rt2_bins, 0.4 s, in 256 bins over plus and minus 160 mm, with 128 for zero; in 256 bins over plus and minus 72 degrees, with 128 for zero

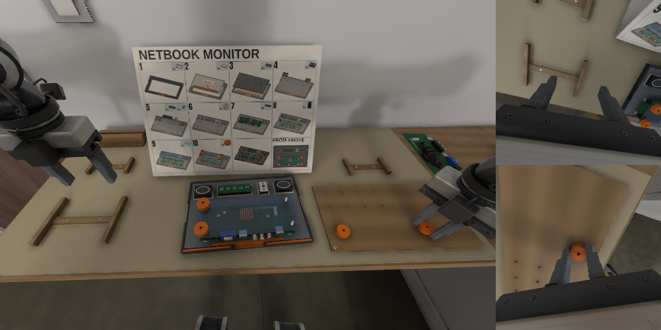R 325 -351 877, 0 0 -100, -81 -58 0, 24. L 339 326 964, 0 0 -100, 15 -99 0, 70. Base. Head 4 47. Camera 120 5 1256, 68 4 -73, 7 -100 0

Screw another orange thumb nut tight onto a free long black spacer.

0 130 151 149 128 128 146 222 128 128 128 128 128 128 92 128 128 128 128 128
